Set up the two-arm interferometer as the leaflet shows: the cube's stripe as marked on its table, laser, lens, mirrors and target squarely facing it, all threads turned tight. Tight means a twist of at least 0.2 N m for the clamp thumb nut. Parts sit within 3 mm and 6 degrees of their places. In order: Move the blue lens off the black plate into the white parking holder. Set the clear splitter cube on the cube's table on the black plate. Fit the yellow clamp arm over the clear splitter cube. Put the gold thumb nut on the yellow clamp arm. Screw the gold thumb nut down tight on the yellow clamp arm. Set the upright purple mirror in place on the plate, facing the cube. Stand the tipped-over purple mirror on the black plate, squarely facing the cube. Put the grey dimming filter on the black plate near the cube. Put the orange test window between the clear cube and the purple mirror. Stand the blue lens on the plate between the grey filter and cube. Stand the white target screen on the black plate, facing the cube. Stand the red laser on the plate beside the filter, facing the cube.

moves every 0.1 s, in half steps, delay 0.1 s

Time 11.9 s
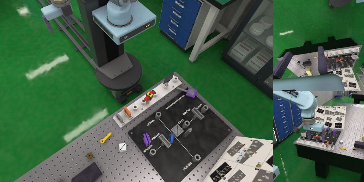C560 R430638409500600500577500564072e461561480

hold
B500500494
B500500480
B500500463
B500500449
B500500441
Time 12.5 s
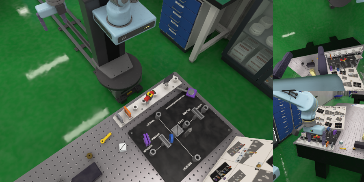C560 R423638412500600500581500558072e460561480

B500500441
B500500448
B500500462
B500500481
hold
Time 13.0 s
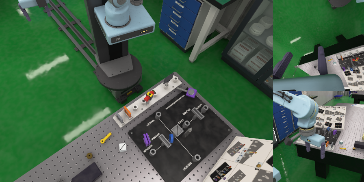C560 R405638422500600500591500542072e453561482

hold
hold
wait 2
R501500497
R503500492497500499500
R504502480496502500500
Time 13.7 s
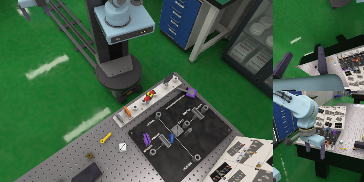C560 R405638421500600500591500542072e453561482

R506504469493504499500
R511506456488504499500
R516506444486506498500
R521506435483508497500
R525506425480510496500
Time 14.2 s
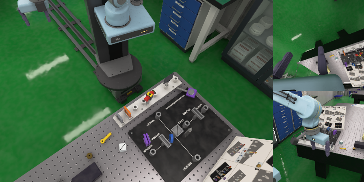C560 R407640412501600492592502539072e451562479

R533504413477512493500
R541502402475514489500
R547502395472516486500
R555498389471520485500e483514468
R564496385471522480500e482516464
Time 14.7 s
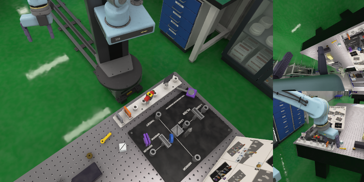C560 R417641387507595471596502527072e448565472

R572492382469524475500e486518460
R580488380468528468500e490518458
R585482382470530463500e493520455
R590480384471532460500e494524452
R596478386473534455500e495526450
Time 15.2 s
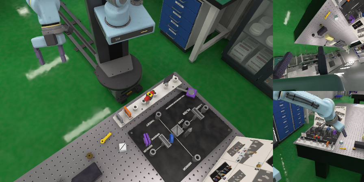C560 R437638356519580443598481505072e445570460

R597474395476536447500e498528448
R597472399478538442500e502530446
R597474408484540439500e504532446
R595476415488540435500
R591480424492540433500
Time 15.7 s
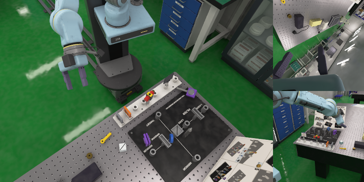C560 R463632328528555421575436482072e445578445

R587488430495542432500
R583494441501542429500
R578502449505542428500
R573510458508542430500
R569520464513540431500
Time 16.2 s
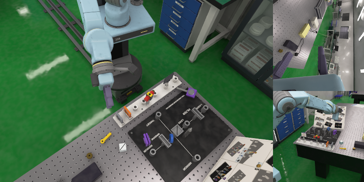C560 R486629310524536410511407466072e450588431

R569530473516540433500
R562538483518540437500e531542457
R564544491519540441500e530544460
R558550498524538445500e532542464
R559554504525536449500e534538469
